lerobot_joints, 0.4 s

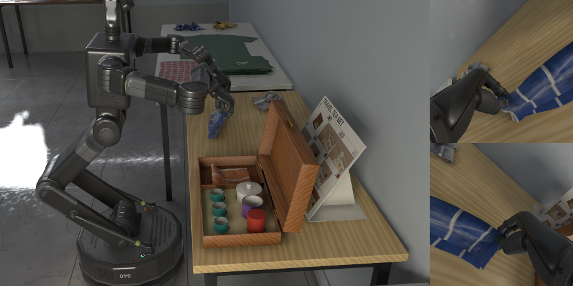R joints 87 29 -90 114 49 -88 88, 463 -55 100, -7 0 -100, 100 -5 -7, 0, tips 19 50 120, 24 59 127, 5 50 124, -10 43 56, -22 42 51. L joints 78 49 -80 119 50 -80 68, 471 165 101, -7 0 -100, -100 5 7, 0, tips 14 -34 125, 24 -47 125, 6 -49 125, -10 -43 56, -22 -42 51. Torso joints 251. Base. Camera 316 -1826 870, 5 89 -45, 100 -7 -1
{"right_j1.pos": 86.5, "right_j2.pos": 29.2, "right_j3.pos": -89.7, "right_j4.pos": 114.3, "right_j5.pos": 49.4, "right_j6.pos": -88.4, "right_j7.pos": 88.5, "right_grip.pos": 0, "right_thumb_x.pos": 18.8, "right_thumb_y.pos": 49.8, "right_thumb_z.pos": 119.6, "right_index_x.pos": 24.0, "right_index_y.pos": 59.0, "right_index_z.pos": 126.7, "right_middle_x.pos": 5.5, "right_middle_y.pos": 50.3, "right_middle_z.pos": 123.8, "right_ring_x.pos": -10.4, "right_ring_y.pos": 42.6, "right_ring_z.pos": 55.8, "right_little_x.pos": -21.9, "right_little_y.pos": 41.8, "right_little_z.pos": 51.1, "left_j1.pos": 78.4, "left_j2.pos": 49.1, "left_j3.pos": -79.6, "left_j4.pos": 119.4, "left_j5.pos": 49.7, "left_j6.pos": -80.5, "left_j7.pos": 68.0, "left_grip.pos": 0, "left_thumb_x.pos": 14.3, "left_thumb_y.pos": -34.3, "left_thumb_z.pos": 124.6, "left_index_x.pos": 24.3, "left_index_y.pos": -47.2, "left_index_z.pos": 124.7, "left_middle_x.pos": 6.4, "left_middle_y.pos": -48.6, "left_middle_z.pos": 125.4, "left_ring_x.pos": -9.9, "left_ring_y.pos": -43.3, "left_ring_z.pos": 55.5, "left_little_x.pos": -21.8, "left_little_y.pos": -42.0, "left_little_z.pos": 50.9, "t1.pos": 250.9, "forward.pos": 0.0, "left.pos": 0.0, "turn_left.pos": 0.0}

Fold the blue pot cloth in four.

{"right_j1.pos": 85.4, "right_j2.pos": 27.8, "right_j3.pos": -89.1, "right_j4.pos": 105.3, "right_j5.pos": 53.6, "right_j6.pos": -84.2, "right_j7.pos": 81.9, "right_grip.pos": 0, "right_thumb_x.pos": 20.4, "right_thumb_y.pos": 75.1, "right_thumb_z.pos": 104.0, "right_index_x.pos": 19.1, "right_index_y.pos": 32.9, "right_index_z.pos": 114.6, "right_middle_x.pos": 4.5, "right_middle_y.pos": 34.7, "right_middle_z.pos": 114.2, "right_ring_x.pos": -10.6, "right_ring_y.pos": 42.5, "right_ring_z.pos": 56.0, "right_little_x.pos": -21.3, "right_little_y.pos": 41.4, "right_little_z.pos": 51.5, "left_j1.pos": 78.2, "left_j2.pos": 45.7, "left_j3.pos": -79.5, "left_j4.pos": 110.0, "left_j5.pos": 54.1, "left_j6.pos": -78.6, "left_j7.pos": 62.4, "left_grip.pos": 0, "left_thumb_x.pos": 20.8, "left_thumb_y.pos": -77.7, "left_thumb_z.pos": 101.2, "left_index_x.pos": 16.0, "left_index_y.pos": -27.7, "left_index_z.pos": 114.5, "left_middle_x.pos": 3.5, "left_middle_y.pos": -28.5, "left_middle_z.pos": 112.2, "left_ring_x.pos": -10.3, "left_ring_y.pos": -42.9, "left_ring_z.pos": 55.6, "left_little_x.pos": -21.0, "left_little_y.pos": -41.1, "left_little_z.pos": 51.6, "t1.pos": 250.7, "forward.pos": 0.0, "left.pos": -0.2, "turn_left.pos": 0.0}
